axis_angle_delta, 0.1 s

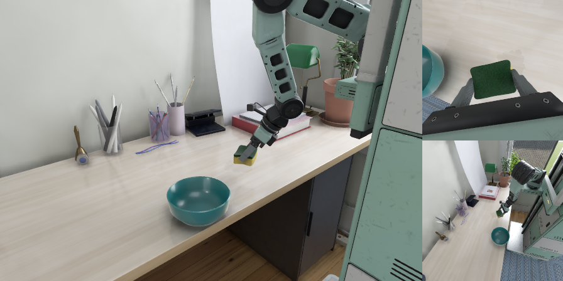R 513 113 97, 48 28 -83, 51 -86 0, 77. Camera -119 783 549, 71 -58 -41, -63 -77 0

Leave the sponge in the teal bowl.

position: -1.3 5.5 1.7; rotation: -0.10 0.10 0.99 7.1; gripper: 7.6
